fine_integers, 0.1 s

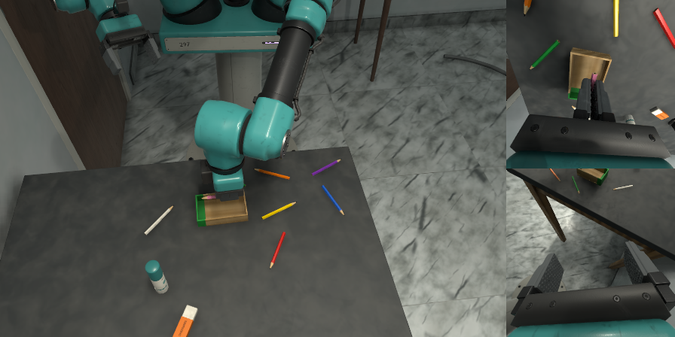R 451 -233 950, 69 42 -59, 64 -74 22, 94. L 779 -14 875, 0 0 -100, 99 12 0, 6. Camera 1254 27 1564, -61 1 -79, 2 100 -1
45148,-23295,94993,-24736,-10804,-13540,9400,77872,-1395,87512,-20831,-23469,32,574

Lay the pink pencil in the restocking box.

45146,-23301,94990,-24737,-10800,-13540,9400,77720,-1465,87354,-20820,-23473,32,0
